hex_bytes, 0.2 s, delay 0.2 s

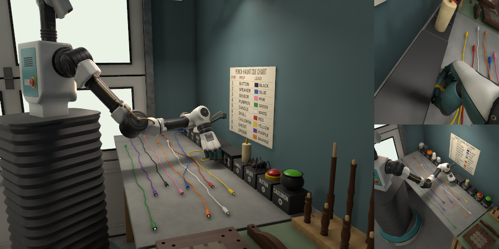R 131 406 1216, 19 96 20, 21 16 -96, 0, tips 16 37 105, 19 56 108, 7 45 63, -10 43 56, -22 42 51. Base. Camera 419, 0 19 98, 100 2 0

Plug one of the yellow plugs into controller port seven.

7D381280D8128017D1FFF7DE7458627DF8BC863800800800800800800800800800800800800
